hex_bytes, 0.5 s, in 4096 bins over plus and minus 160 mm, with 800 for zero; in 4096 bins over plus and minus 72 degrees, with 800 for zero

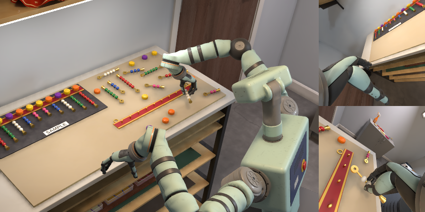R 227 1159 1614, 0 100 0, 97 0 25, 10, tips 12 28 104, 17 51 105, 3 51 105. L -32 1046 991, 0 100 0, 98 0 -20, 81, tips 13 10 103, 18 -89 104, 3 -90 105. Base. Camera 1227, 5 61 79, 100 -9 0

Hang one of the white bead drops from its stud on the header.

86880586E7F97FB4F1FFF800800800800800800800800800800800800800800800000800800800800800800800800800800800800
